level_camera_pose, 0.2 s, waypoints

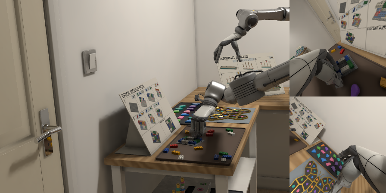R 427 231 2014, 0 100 0, -97 0 23, 104, tips 9 -10 133, 25 112 135, 7 113 135, -11 113 131. L 194 510 1587, -14 99 -8, 56 15 82, 1, tips 18 -38 122, 19 -64 123, 7 -47 72, -11 -44 64. Camera 528, -1 19 98, 100 6 0
R607558754500600500403500523104t500500500i500500500m500500500r500500500 L548627647486599492556515582001t500500500i500500500m500500500r500500500

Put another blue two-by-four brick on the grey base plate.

L547628646488599494558512581000t500497499i500503499
